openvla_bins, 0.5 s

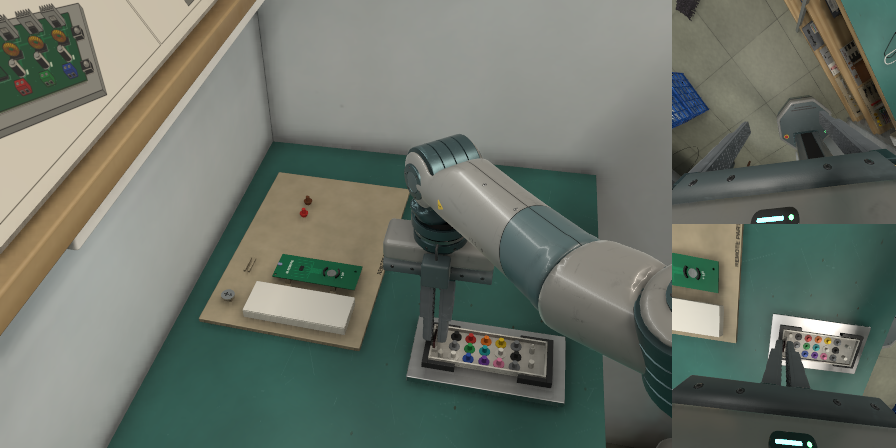R 131 138 956, 5 75 66, 97 12 -22, 7. L 613 224 405, 5 75 66, -76 -40 52, 128. Base. Camera 785, -5 -76 -65

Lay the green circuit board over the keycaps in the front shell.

103 104 135 133 178 172 17 128 128 128 128 128 128 255 128 128 128
